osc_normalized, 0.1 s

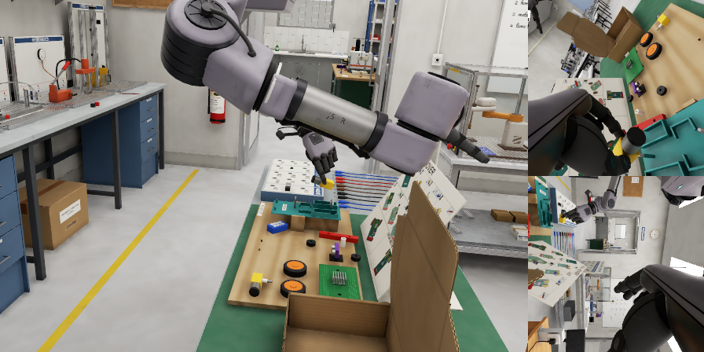R 398 -312 430, 75 43 -50, -32 90 30, 96, tips 15 -12 123, 26 105 124, 5 106 125, -16 106 122, -40 102 103. L 193 207 169, 39 9 -92, -31 95 -4, 10, tips 15 -28 124, 22 -61 126, 5 -45 62, -12 -43 56, -28 -40 51. Base. Camera 144 -1116 597, -9 95 -31, 99 12 6

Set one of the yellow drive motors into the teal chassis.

[0.000, 0.000, 0.000, 0.000, 0.000, 0.000, -1.00, 0.000, 0.000, 0.000, 0.000, 0.000, 0.000, 0.000, 0.000, 0.000, 0.000, 0.000, 0.000, 0.000, 0.000, 0.000, 0.020, 0.044, -0.064, 0.056, -0.072, -0.059, 1.00, 0.000, 0.000, 0.000, 0.000, 0.000, 0.000, 0.000, 0.000, 0.000, 0.000, 0.000, 0.000, 0.000, 0.000, 0.000, 0.000, 0.000, 0.000]
